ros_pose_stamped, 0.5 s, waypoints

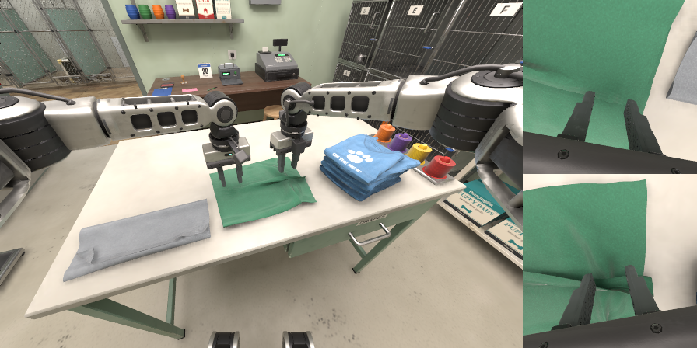R 543 -84 889, 0 0 -100, 43 -90 0, 37. L 484 86 887, -2 -1 -100, -32 95 0, 37. Base. Head 0 43. Camera 123 0 1246, 73 0 -68, 0 -100 0
right_pose: {position: {x: 0.5431, y: -0.0835, z: 0.8888}, orientation: {x: -0.975, y: -0.221, z: -0.003, w: 0.002}}
right_gripper: {position: 0.0371}
left_pose: {position: {x: 0.4835, y: 0.0863, z: 0.8865}, orientation: {x: 0.163, y: -0.986, z: 0.001, w: 0.011}}
left_gripper: {position: 0.0368}
base: {forward: 0.0000, left: 0.0000, turn_left: 0.000}
head: {pan: -0.001, tilt: 0.749}

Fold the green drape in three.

right_pose: {position: {x: 0.6286, y: -0.0760, z: 0.8894}, orientation: {x: -0.975, y: -0.161, z: -0.148, w: 0.024}}
left_pose: {position: {x: 0.5414, y: 0.1383, z: 0.8878}, orientation: {x: 0.163, y: -0.984, z: -0.012, w: -0.071}}
head: {pan: 0.000, tilt: 0.747}
